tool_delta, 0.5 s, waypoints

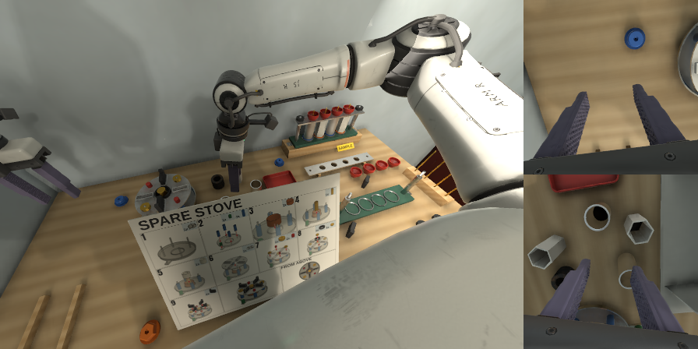R -77 402 334, -8 100 0, 1 1 -100, 55. L -550 393 270, 0 100 0, 96 0 29, 60. Base. Head -24 49. Camera 1368, 0 75 66, 100 0 0

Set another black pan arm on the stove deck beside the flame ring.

R696463483500514528500 L500500499500500500500
